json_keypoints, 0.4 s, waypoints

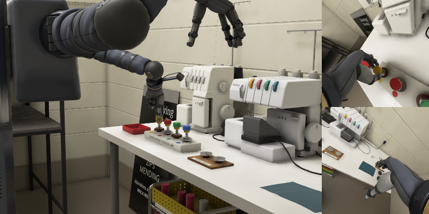R 380 -363 1138, 0 0 -100, 100 0 0, 96, tips 15 -12 123, 21 106 124, 4 106 125, -13 107 122, -28 104 102. L 554 318 836, 1 0 -100, -44 -90 0, 22, tips 15 -28 124, 23 -65 125, 5 -65 125, -10 -43 56, -22 -42 51. Base. Camera -169 -1252 1134, 42 90 -15, 91 -42 1
{"right": {"points": [380.5, -362.9, 1257.7, 322.3, -362.9, 1137.8, 438.3, -363.1, 1137.6], "thumb": [14.9, -12.0, 123.1], "index": [21.1, 105.7, 124.2], "middle": [3.9, 106.3, 125.3], "ring": [-12.5, 106.7, 121.6], "little": [-28.1, 104.4, 102.2]}, "left": {"points": [552.8, 318.6, 956.3, 544.7, 299.4, 836.2, 563.3, 337.0, 836.3], "thumb": [14.9, -28.1, 124.1], "index": [23.2, -65.4, 125.0], "middle": [5.4, -64.7, 124.7], "ring": [-10.0, -42.9, 55.9], "little": [-21.8, -41.6, 50.7]}, "base": [0.0, 0.0, 0.000]}

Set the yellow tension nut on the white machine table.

{"right": {"points": [380.3, -362.3, 1258.0, 322.2, -362.4, 1138.0, 438.2, -362.5, 1138.0]}, "left": {"points": [553.1, 318.4, 963.4, 548.3, 305.9, 843.3, 558.7, 331.3, 843.4], "thumb": [16.8, -44.1, 119.1], "index": [22.1, -57.6, 123.0], "middle": [6.1, -57.2, 121.9], "ring": [-10.1, -43.1, 55.8], "little": [-21.3, -41.2, 51.2]}}
